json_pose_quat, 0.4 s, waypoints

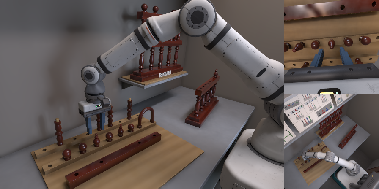R 614 324 108, 0 0 -100, 13 99 0, 44. Base. Camera 94 684 494, 59 -72 -36, -76 -65 6
{"arm": {"position": [0.614, 0.324, 0.108], "rotation": [0.002, 0.063, 0.998, 0.001], "gripper": 0.044}, "base": [0.000, 0.000, 0.000]}

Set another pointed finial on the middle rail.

{"arm": {"position": [0.612, 0.325, 0.046], "rotation": [-0.001, 0.063, 0.998, 0.002]}}
